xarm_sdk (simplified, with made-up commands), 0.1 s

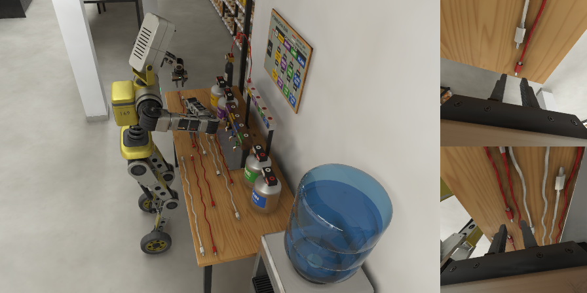R 288 35 75, 1 -25 -97, 100 -1 2, 29. L 276 615 77, 2 27 -96, -100 -5 -3, 29. Base. Camera 65 -1419 1321, 19 72 -67, 97 -22 4
right.set_servo_cartesian([288.0, 34.6, 75.4, 179.1, 14.7, 89.4])
right.set_gripper_position(228)
left.set_servo_cartesian([276.4, 615.5, 76.9, -178.1, 15.7, -86.7])
left.set_gripper_position(228)
base.move(0.0, 0.0, 0.0)

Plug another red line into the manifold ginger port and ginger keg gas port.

right.set_servo_cartesian([281.2, 31.9, 69.3, 180.1, 16.7, 90.7])
left.set_servo_cartesian([268.6, 619.2, 68.9, -180.1, 16.7, -89.3])
base.move(0.1, 0.0, 0.0)
